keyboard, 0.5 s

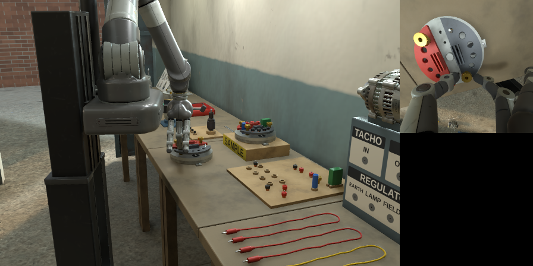R -80 472 1431, 0 100 -1, -4 -1 -100, 30, tips 0 -28 175, 30 123 158, 0 26 178, -30 124 158. Base. Camera 1353, 0 29 96, 100 1 0

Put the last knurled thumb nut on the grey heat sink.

> d21 r23 s10 e2 index 0 1 -1 ring 0 3 -2
